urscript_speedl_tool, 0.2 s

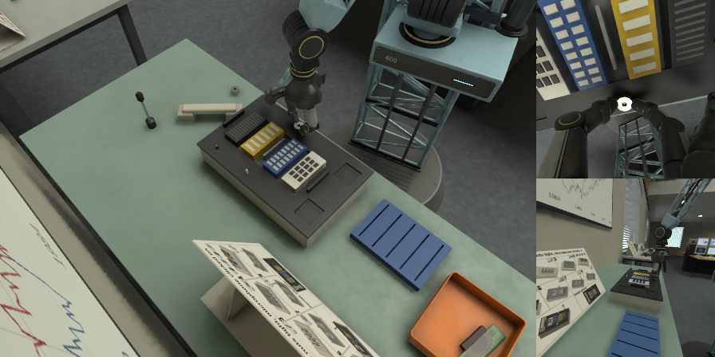R 62 796 705, 0 100 0, -47 0 88, 21, tips 0 -25 176, 30 127 155, 0 19 179, -30 126 155. Base. Camera 899, -2 84 55, 100 3 0

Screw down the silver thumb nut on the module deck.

speedl(in_tool([0.001, 0.003, -0.002, 0.01, 0.00, 1.84]), a=5)
rq_move(243)
set_thumb([0.000, 0.001, 0.012])
set_index([0.000, 0.000, 0.000])
set_middle([0.000, 0.030, 0.007])
set_ring([0.000, 0.000, 0.000])
set_base([0.000, 0.000, 0.00])
